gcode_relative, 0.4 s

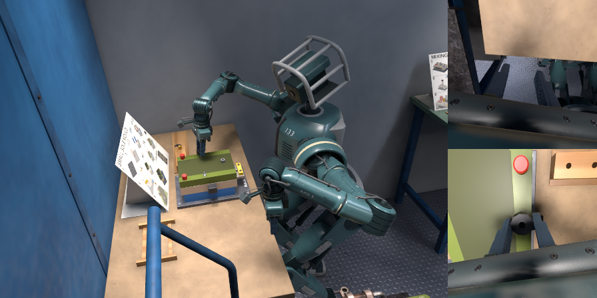R 469 -90 950, 14 4 -99, 28 -96 0, 35. L 255 416 984, 0 0 -100, -8 -100 0, 42. Base. Camera 405 1221 1818, -2 -83 -55, -99 8 -8

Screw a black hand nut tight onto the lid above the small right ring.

T1 G91 G1 X0.6 Y-0.4 Z-1.0 A0.0 B0.0 C-11.0 S0.0
